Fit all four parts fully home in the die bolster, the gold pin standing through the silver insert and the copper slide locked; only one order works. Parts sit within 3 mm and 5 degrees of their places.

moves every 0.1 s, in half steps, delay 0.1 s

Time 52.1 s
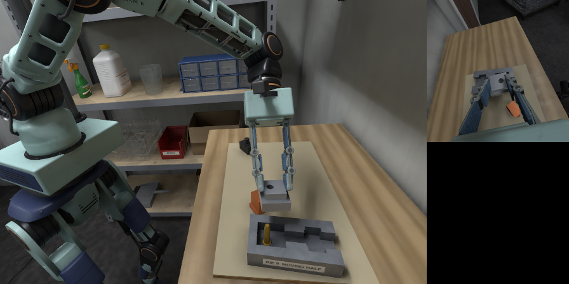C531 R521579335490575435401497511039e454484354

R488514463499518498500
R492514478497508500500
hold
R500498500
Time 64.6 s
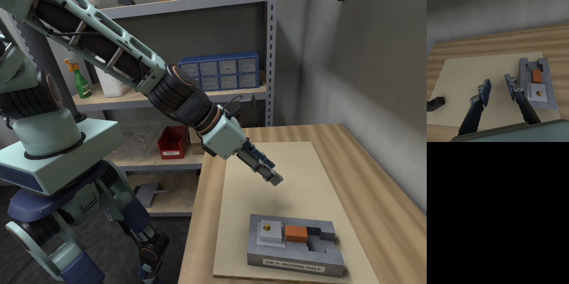C531 R522583360564576510517499401042e417469330

R487508604502468499500
R487510604502468499500
R485510602502468499500
R488512605500468500500
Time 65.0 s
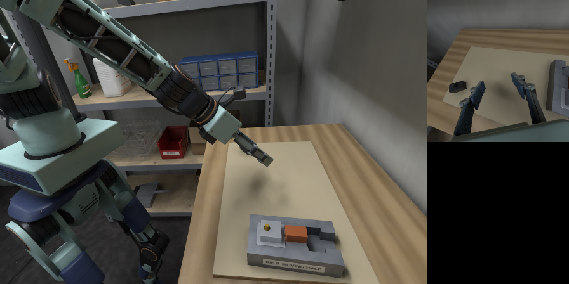C531 R519585382561575525540499408072e422472330

R488514605500468500500
R490514601502468499500
R489516600502470499500
R491518593500472500500
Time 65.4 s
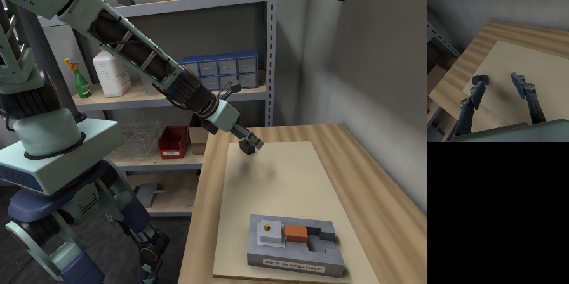C531 R516588405553575539560499420072e431475334

R494518585501474502500
R497516559503482500500
R499512534502492499500
R501506514
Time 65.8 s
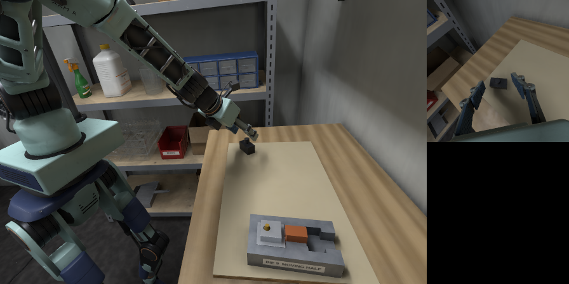C531 R516592418547575546570499429072e439479338

hold
R500500500
hold
R500500500500500500469
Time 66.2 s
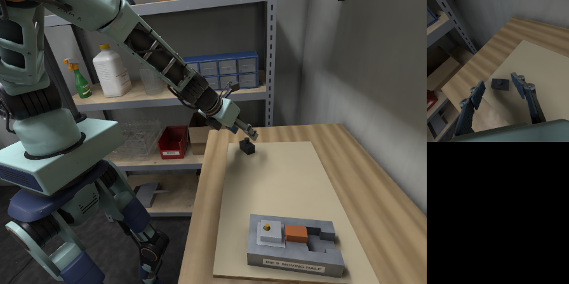C531 R516592419548575547570499429072e440479338

R504504502
R507512505500500503500
R508524506
R509530505
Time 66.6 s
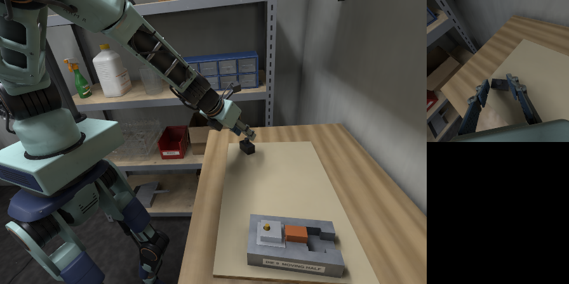C531 R517595420547575546571500429041e442481339

R505526503500498500500
R501518502
hold
R500502500
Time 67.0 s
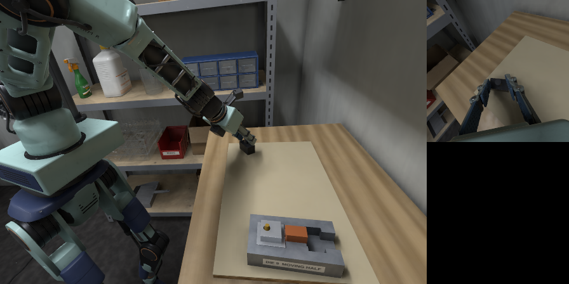C531 R517599420546575547571500430041e445486337

hold
R500500500500500500460
hold
hold
hold
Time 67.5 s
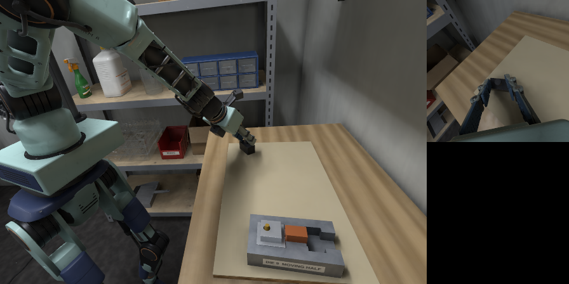C531 R517599420546575547571500430029e445486337

hold
hold
hold
hold
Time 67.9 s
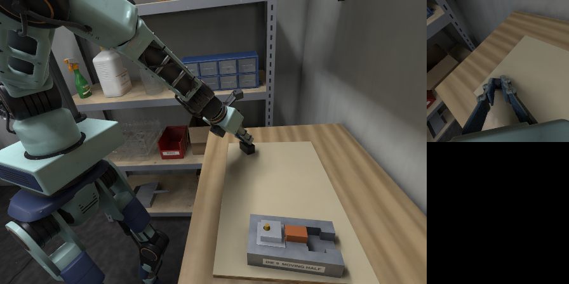C531 R517599420546575547571500430017e445486337

R500486497
R502470490500502500500
R506450469500508500500
R508436444500512500500
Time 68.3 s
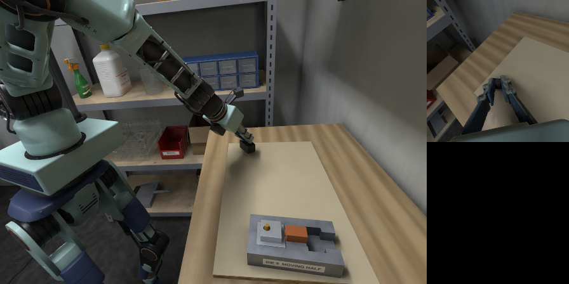C531 R518595419546576546570500429017e441479340

R515436421500516500500
R519448410500518500500
R521458400500520500500
R519466400500520497500
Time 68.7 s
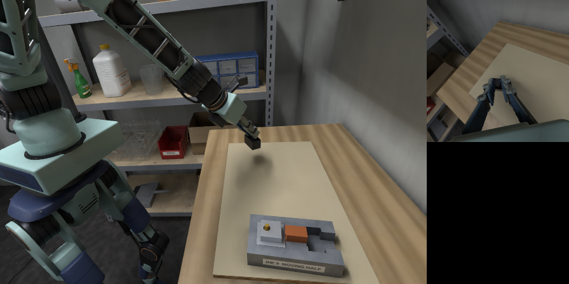C531 R521583401551576540561501421017e430465346

R520470395499520498500
R520474395500520500500
R522478397500520500500
R521482393499520498500
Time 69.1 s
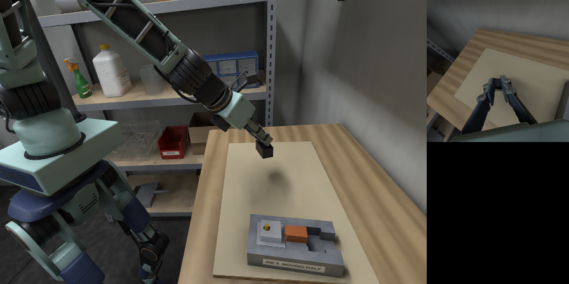C531 R526578379556576533549501413017e425461348

R520486391499520498500
R521488393499520498500
R520492395500520500500
R519498394500520500500
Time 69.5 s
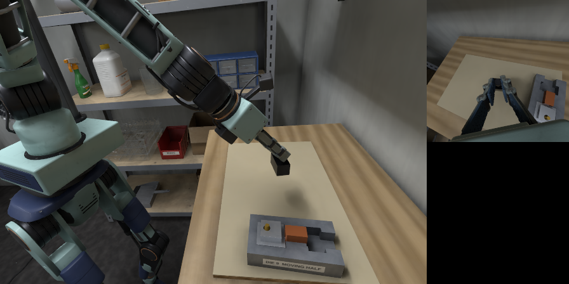C531 R531576355561576524535501407017e424462347

R521502393499520498500
R520508395499518498500
R520518401499518498500
R515526418500516500500
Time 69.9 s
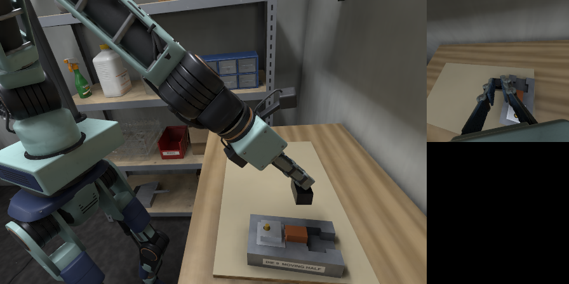C531 R535578332563576515522501402017e428467342

R510528446500512500500
R505524475499506498500
R501514492
hold
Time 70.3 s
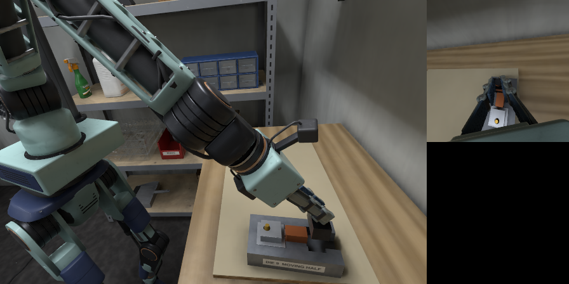C531 R538584322564576510515500401017e430471337

hold
hold
hold
hold
R497502503
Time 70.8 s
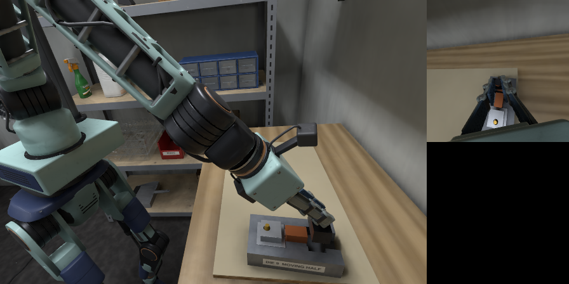C531 R537584322564576510515500401017e430471338

R495508504500502500500
R497520503
R498528501
R498526501
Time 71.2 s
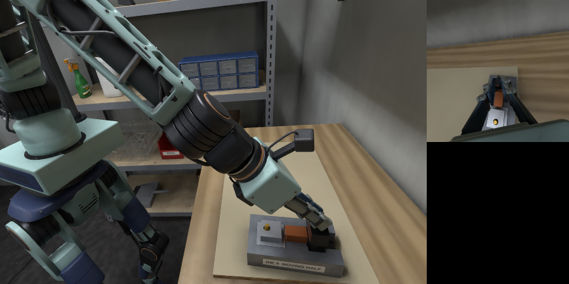C531 R537589323564576509514500401017e431474335

R497520500
R498524501
R498530501
R498524501
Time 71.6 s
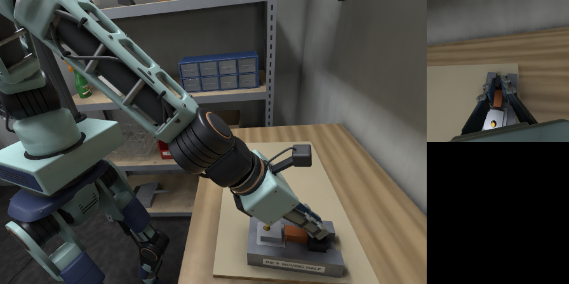C531 R537595322564576509514500401017e431478331

R498514501
hold
hold
R498502501500498500517
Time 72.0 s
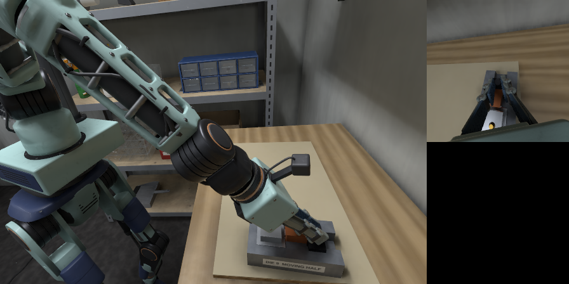C531 R537596322565576509514500401017e431480329

hold
R500502500
hold
hold
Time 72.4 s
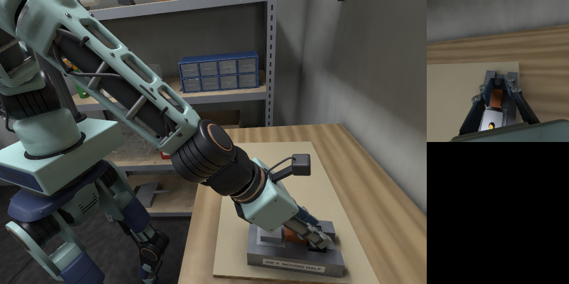C531 R537596323565576510515500401034e431480329

hold
R498490501
R497474500500500500536
R494448499
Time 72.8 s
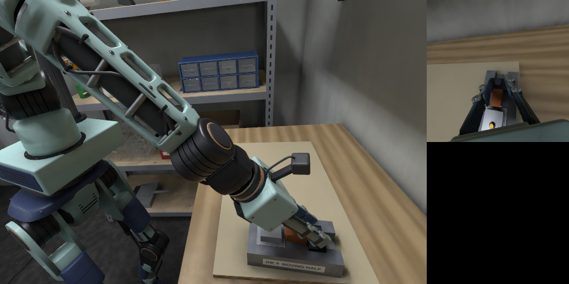C531 R537594323565576510515500401037e431478330

R486430499
R476422496
R468430495
R471450496
